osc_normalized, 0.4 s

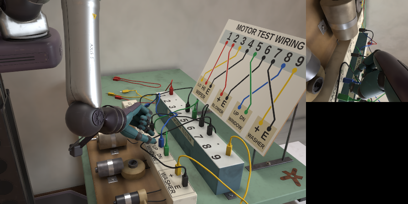R 351 -341 91, 77 -11 -63, 20 98 7, 9, tips 16 30 124, 16 64 126, 6 44 74, -10 40 66, -21 40 59. Base. Camera 148 -930 489, 30 85 -43, 94 -33 0

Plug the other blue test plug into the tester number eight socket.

[-0.015, 0.336, 0.319, 0.032, 0.149, -0.255, 0.82, 0.000, 0.000, 0.000, 0.000, 0.000, 0.000, 0.000, 0.000, 0.000, 0.000, 0.000, 0.000, 0.000, 0.000, 0.000, 0.000, 0.000, 0.000]
